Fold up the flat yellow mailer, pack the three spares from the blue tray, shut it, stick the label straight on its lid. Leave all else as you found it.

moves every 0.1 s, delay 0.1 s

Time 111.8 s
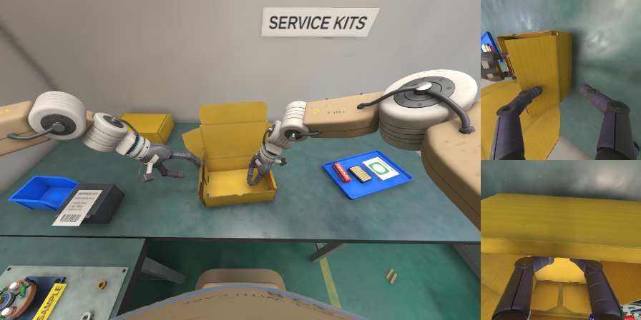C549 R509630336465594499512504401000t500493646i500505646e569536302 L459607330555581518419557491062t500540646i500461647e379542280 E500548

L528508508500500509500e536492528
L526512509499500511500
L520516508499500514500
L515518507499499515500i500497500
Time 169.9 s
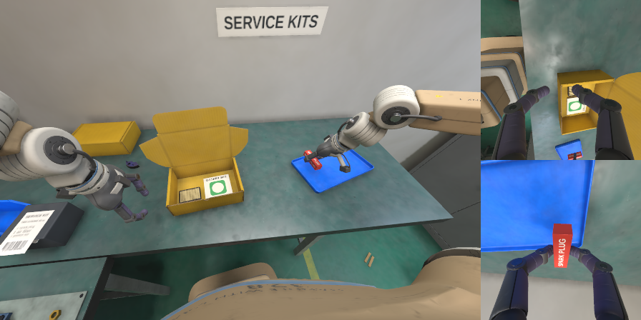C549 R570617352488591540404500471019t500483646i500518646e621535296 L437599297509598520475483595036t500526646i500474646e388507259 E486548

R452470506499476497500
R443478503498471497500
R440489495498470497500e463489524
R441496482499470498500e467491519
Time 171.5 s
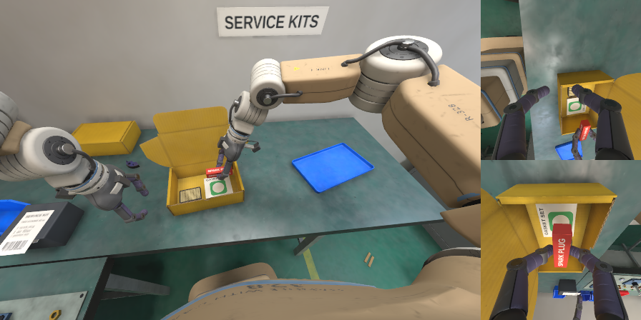C549 R482608329460591491520499402020t500482646i500518646e560529317 L437599297509598520475483595036t500526646i500474646e389507258 E486548

R499537501501499501500t500509497i500487496
R502531500
R502521499
R502512499t500507497i500489496
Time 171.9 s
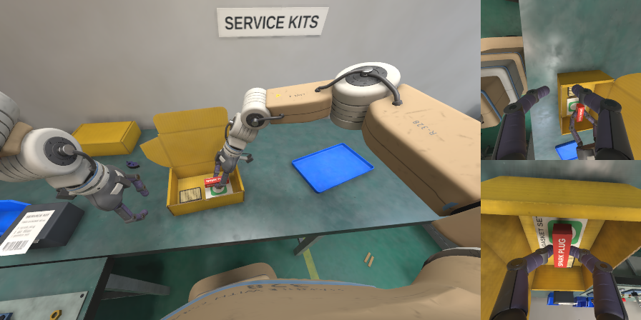C549 R479624330459591489524499403019t500483646i500518646e556539317 L437599297509598520475483595036t500526646i500474646e388507258 E486548

R501506499t500505498i500493497
R501503499500501500500t500504499i500494498
hold
hold
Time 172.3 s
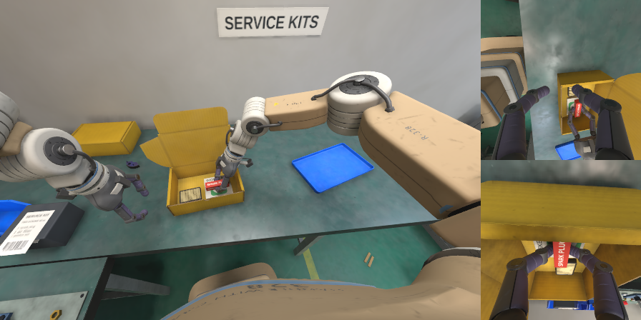C549 R479628330459591490523499403020t500482646i500519646e555542317 L437599297509598520475483595036t500526646i500474646e388507258 E486548

hold
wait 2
R503499499
hold
hold
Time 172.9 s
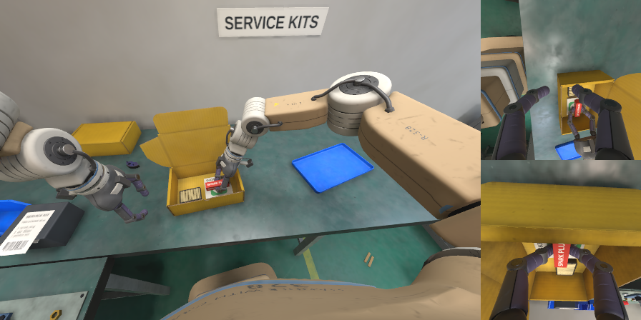C549 R480628330459591490523500403020t500482646i500519646e556541317 L437599297509598520475483595036t500526646i500474646e388507258 E486548

hold
Rt500502499i500497499
Rt500501500i500499500
Rt500498500i500502500
Rt500496500i500504500
Rt500491500i500508500
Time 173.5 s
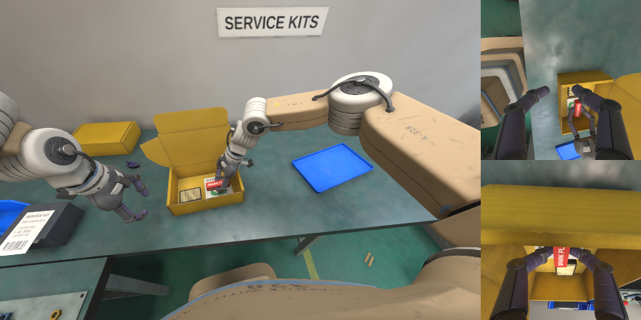C549 R480628330459591490523499403023t500481647i500520647e556542317 L437599297509598520475483595036t500526646i500474646e388507258 E486548

hold
Rt500495499i500503500
Rt500499499
R501495499
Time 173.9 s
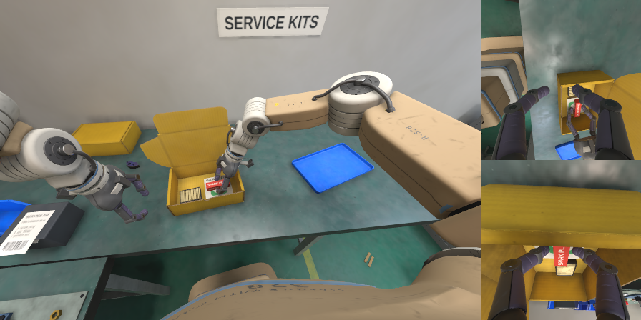C549 R480628330459591490523499403037t500473646i500526647e556542318 L437599297509598520475483595036t500526646i500474646e388507258 E486548

R501490499
R501480499
R501468499
R501461499
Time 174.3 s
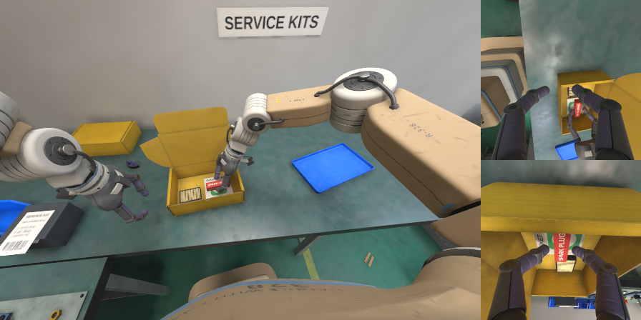C549 R480622330459591490523500403036t500473646i500526647e557537318 L437599297509598520475483595036t500526646i500474646e388507258 E486548

R501459499
R501467499
R501483499
hold
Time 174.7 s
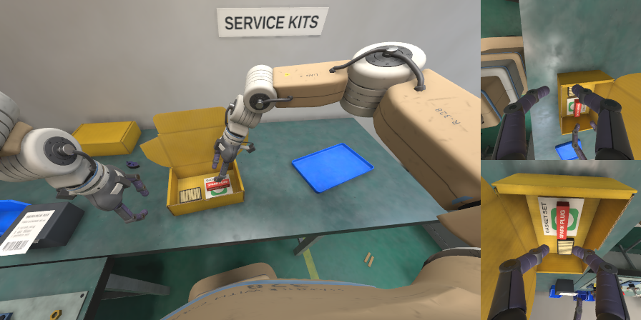C549 R480608330459591490523500403036t500473646i500526647e559529317 L437599297509598520475483595036t500526646i500474646e388507259 E486548

hold
hold
hold
E502500
E517500
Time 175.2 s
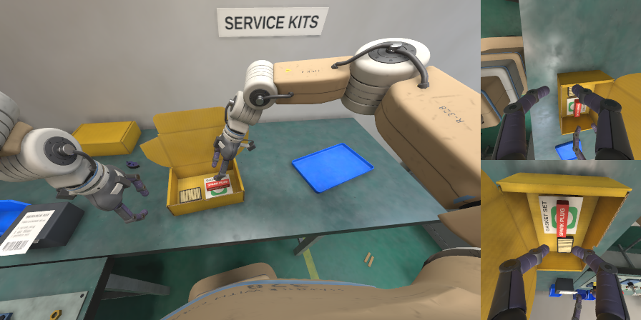C549 R480608330459591490523499403036t500473646i500526647e559529317 L437599297509598520475483595036t500526646i500474646e388507259 E486548

E539500
E556500
E553500
hold
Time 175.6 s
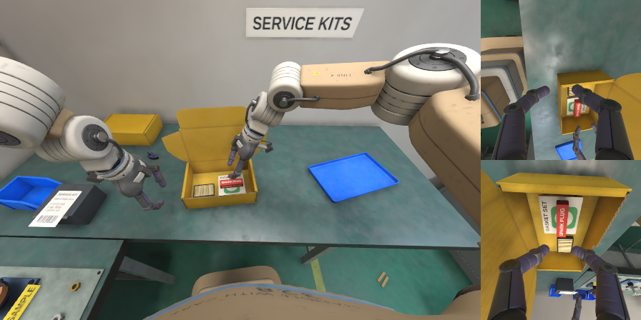C549 R496608332458591496507499400036t500473646i500526647e572529307 L448599306512598519490483598036t500526646i500474646e394507276 E495548

hold
hold
hold
hold
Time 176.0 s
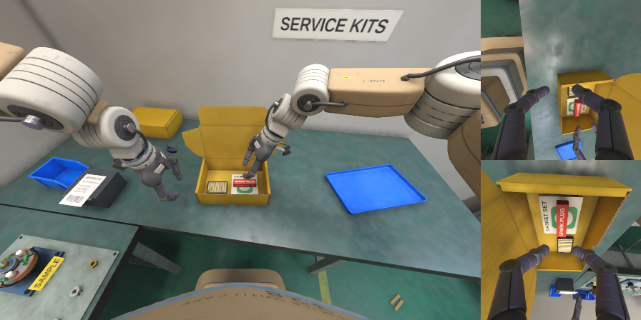C549 R505608332458591500499499400036t500473646i500526647e578529301 L455599310514598517499483598036t500526646i500474646e399507285 E500548

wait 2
R517493496t500504500i500495500 L510485507500501497500t500495500i500504500
R535487492e532490493 L520470517500502494500
R550482490t500504500e544485487 L528459524500502492500t500495500i500504500
R557480489i500496499 L532453528500503490500t500499500i500501500
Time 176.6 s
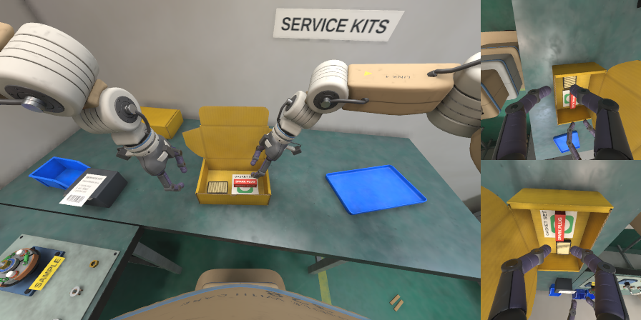C549 R517604330458591501498500400028t500477646i500522647e591525297 L462589316521596517499483599027t500521646i500477646e400504283 E500548

R556478493501500501500t500505499i500492498 L533451529500503489500t500495499i500506499
R551475501503501503500t500501500i500497499 L532452529500503490500t500499500i500502500
R543471514506504507500i500502501 L530452531500502490500t500496499i500505499
R532470526509506510500 L527455533500502490500t500502501i500500501
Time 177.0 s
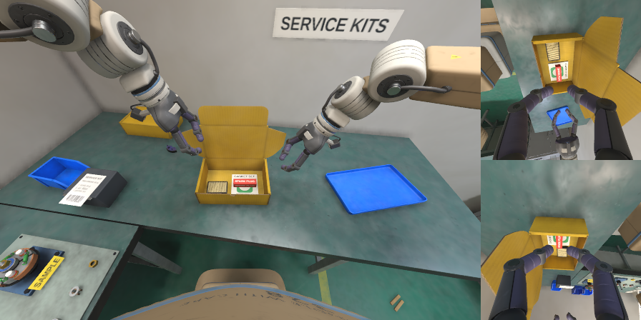C549 R537595330455589505497503400021t500480645i500517645e606522290 L474571328534593515501484599022t500519646i500480646e405501284 E500548

R522472534511507511500 L517462540501502493500t500502500
R513479534511507511500 L508471545501501496500
R501492527508505508500 L502483543501500497500
R494503518505503505500 L500493536
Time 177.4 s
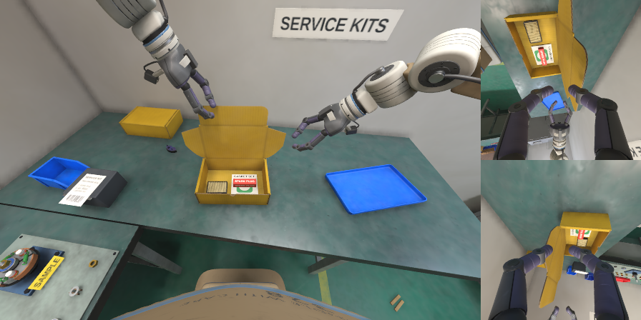C549 R544585346442578523485517403026t500479646i500521647e616525283 L481556347543590513502484599024t500521646i500480647e422498287 E500548

R492505507 L498498520
R496501501 L498498506
hold
hold
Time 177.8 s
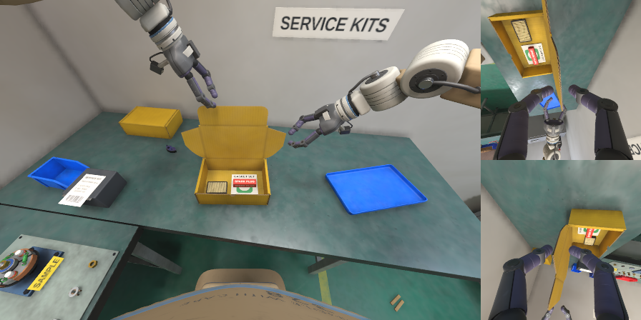C549 R542587348441577525484519403026t500479646i500521647e616526284 L481556352543589514502483599024t500521646i500480647e427500288 E500548

hold
hold
R498499499 L498500498
R497499498
hold
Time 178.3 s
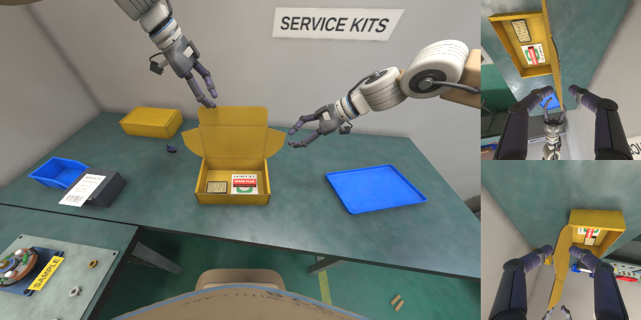C549 R542587348441577525484519403026t500479646i500521647e616526284 L481556352543589515502483599024t500521646i500480647e426500288 E500548

hold
hold
R493507502 L502507498
R486516505 L504515497
R482520507500499500500 L505519497
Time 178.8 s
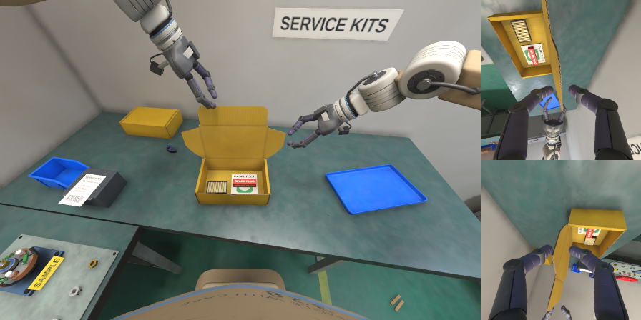C549 R541588348441577525484519403026t500479646i500521647e615527285 L481557353543589515502483599024t500521646i500480647e426500289 E500548

R483518506 L505517497
R489511503 L504511497
hold
hold
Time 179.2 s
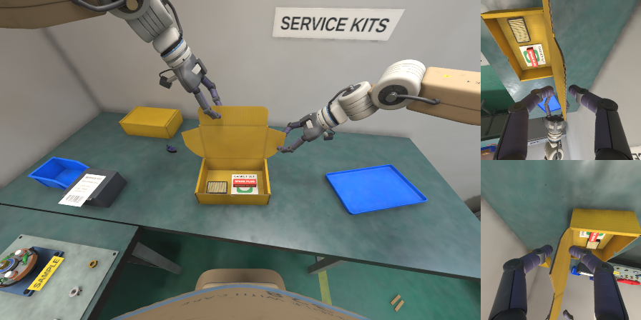C549 R535596351440577524485518403026t500479646i500521647e610531289 L484565352543589515502483599024t500521646i500480647e425503290 E500548

hold
hold
hold
Rt500504501i500495500 Lt500496500i500506500
hold
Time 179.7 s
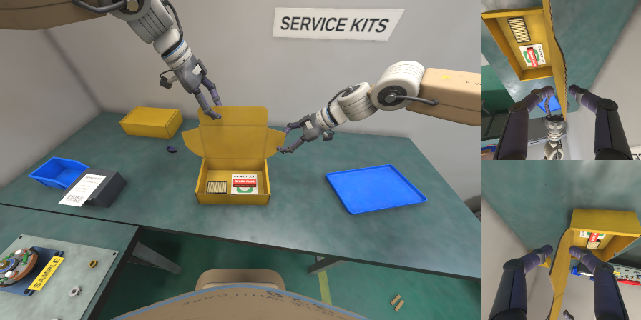C549 R535596351440577524484519403026t500479646i500521647e610531289 L484565352543589515502483599024t500521646i500480647e425504291 E500548

Rt500505500i500494500 Lt500496500
Rt500506500i500494500 Lt500496500i500506499
Rt500506500i500494500 Lt500496500i500506499
Rt500505500i500494500 Lt500496500i500505500
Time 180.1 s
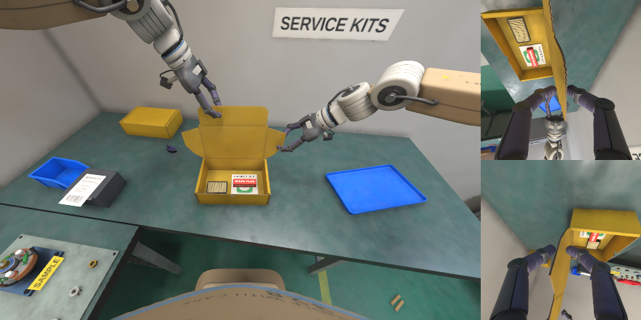C549 R535596351440577524484519403015t500484646i500515647e610531289 L484565352543589515502483599013t500516646i500486647e425504291 E500548

Rt500506500i500494500 Lt500496500i500505500
Rt500506500i500494500 Lt500496500i500504500
Rt500506500i500494500 Lt500496500i500505500
Rt500503498i500494497 Lt500495500
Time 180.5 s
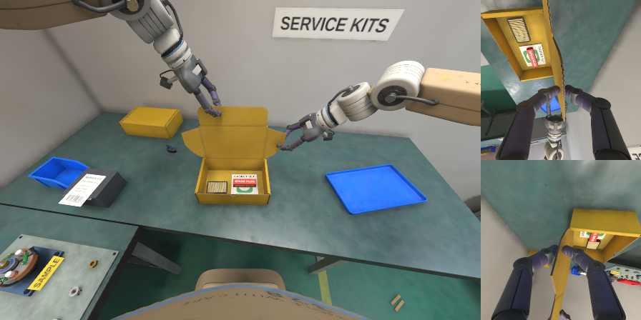C549 R535596351440577524484519403002t500491647i500509647e610531289 L484565352543589515502483599002t500511646i500492647e425504291 E500548

Rt500509495i500485492 Lt500497498i500506497
Rt500515491i500476486 Lt500491495i500515492
Rt500517491i500475486 Lt500485492i500523486
Rt500517491 Lt500484492i500523486
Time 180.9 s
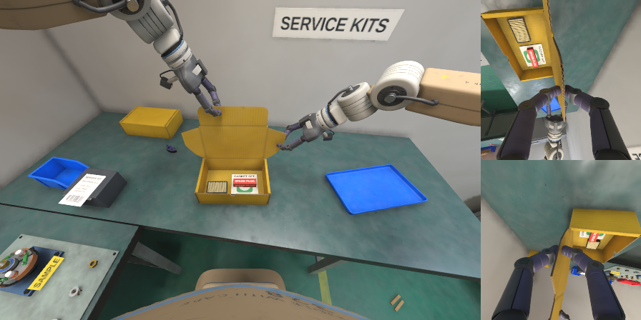C549 R535596351440577524484519403000t500492646i500507646e610531289 L484565352543589515502483599000t500509645i500494646e425504291 E500548

Li500523487
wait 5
R500498498501499499500 L498500492504500500500
R500498497 L498501481512499500500e467495492
R499498496502499499500 L497503474520499500500
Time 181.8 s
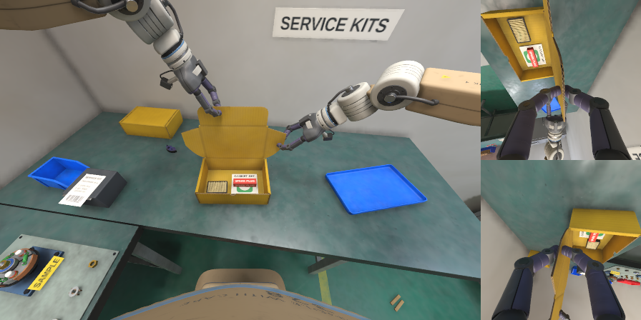C549 R535596351441577524485519403000t500492646i500507646e610531289 L484565351543589516502481598000t500509645i500495646e423503290 E500548

R499498496502499500500 L497505474525500498500
R500499497501499500500 L498509477528501497500
R500499499 L498514479530502496500
L498519480531503496500
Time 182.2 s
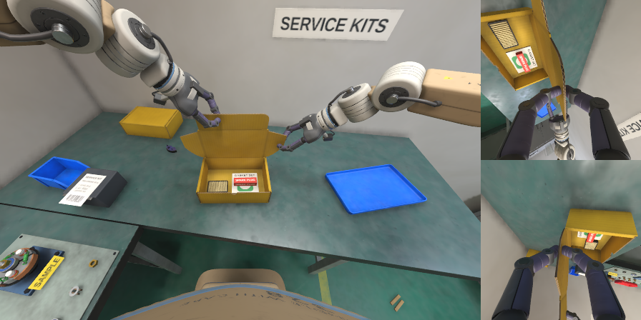C549 R535596350440577524487521403000t500493645i500507646e611531289 L484566343545577545501449586000t500509645i500495645e405503285 E500548

L498523483531505495500i500520489
L498524487529505496500
L497521492522504497500e478555508
Re498495500 L498518495516503499500e477559502
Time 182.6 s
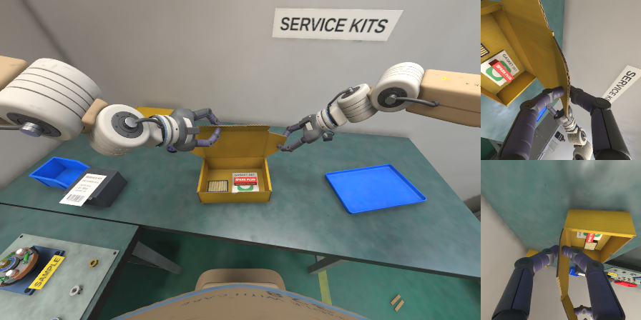C549 R535596350441577524487521403000t500493645i500507646e610531290 L484572337553547571500416555000t500513646i500500643e394516287 E500548

Re499495500 L499515495515503499500i500518489e477572496
L499514496516503498500e482581491
L498515499517503499500e490582486
L496515503519503499500e499571484
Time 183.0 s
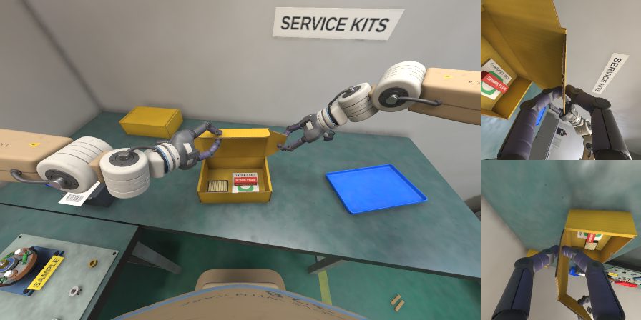C549 R535596350441577524487521403000t500493645i500507646e611529289 L485578334558526577500405532000t500513646i500499644e385551284 E500548

L496516503520503499500
L497518504524504499500
L497520506528505499500
L497519507528505500500
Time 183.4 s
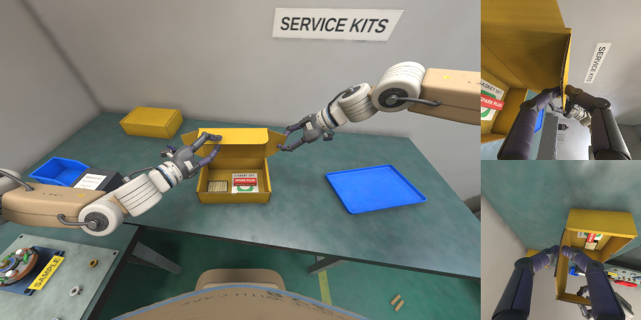C549 R535596350440577524487521403000t500493645i500507646e610530289 L484582336562505578500400506000t500512646i500498644e386567280 E500548

L497517507526505501500
L498513504518503501500i500520487
L498509502510501500500
L498505500505500500500
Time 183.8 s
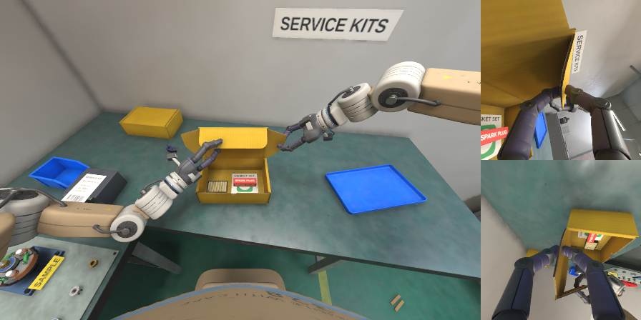C549 R535596350440577524487521403000t500493645i500507646e610530289 L484588339567477570499405470000t500513646i500498645e391578277 E500548

hold
hold
L499499499500500500500
hold
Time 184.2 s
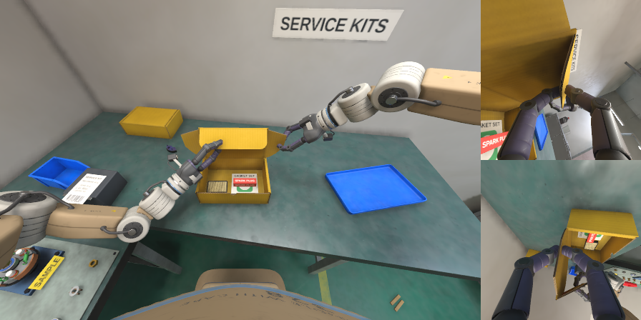C549 R535596350440577524487521403000t500493645i500507646e610530289 L484588339567475569499406467000t500512646i500498645e392579277 E500548

hold
hold
L499499499500500500500
Lt500482492i500521486
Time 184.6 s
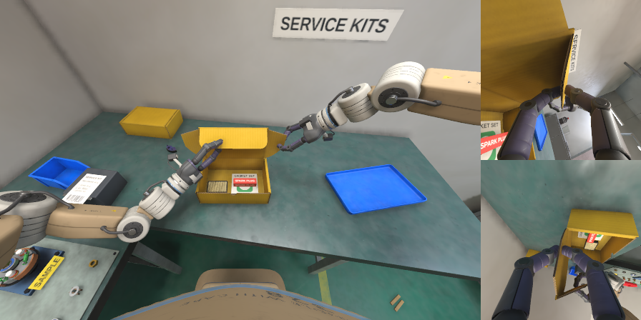C549 R535596350441577524487521403000t500493645i500507646e610530289 L484588339567474569498406467000t500512646i500498645e392579277 E500548

hold
hold
Lt500485494i500519489
Lt500494498i500508496
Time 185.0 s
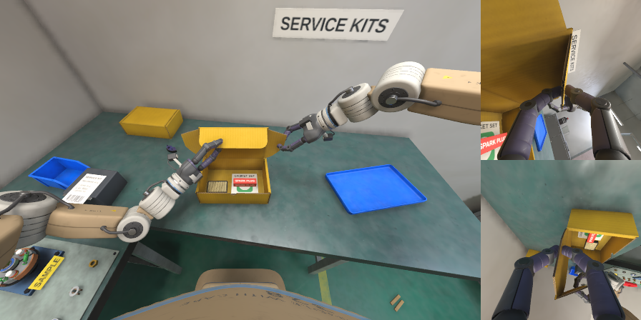C549 R535596350441577524487521403000t500493645i500507646e610530289 L484587339567474569498406466000t500512646i500498644e392579277 E500548

Lt500501500i500499500
Lt500502500i500497500
L500500499t500504499i500495500
Lt500510499i500484501
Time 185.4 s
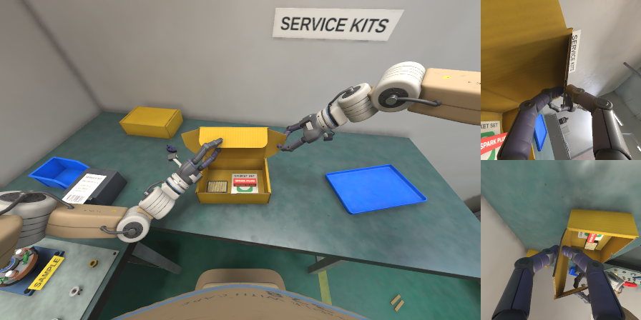C549 R535596350441577524487521403000t500493646i500507646e611530289 L484587339567474569498406466003t500516647i500497645e392579277 E500548

Lt500509498i500484501
Lt500507498i500487501
L500499499499500500500i500493501
L499495495490498501500
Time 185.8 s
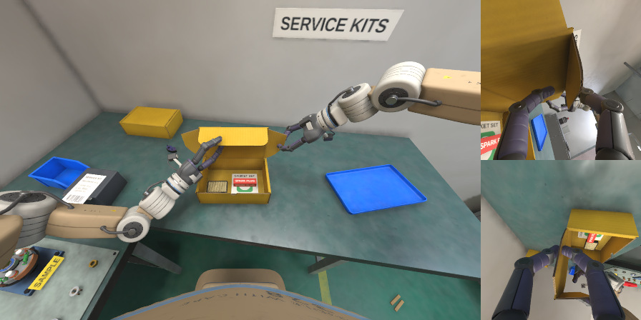C549 R535596350441577524487521403000t500493645i500507646e611530289 L484587339567474569498406467031t500529646i500481646e392579277 E500548

L498490491480497501500t500497500
L499484488473496500500t500496500
L500479487469496500500t500495500
L501477487471497501500t500495500e488455513
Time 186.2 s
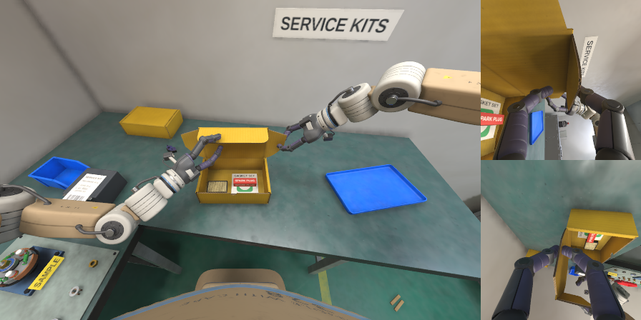C549 R535596350441577524487521403000t500493645i500507646e611529289 L484584336564497577499400497031t500528646i500480646e387573277 E500548

L501478489477497501500t500496500
L501479490480497502500t500498500
L501476486483498501500
L499473483486499501500t500498500
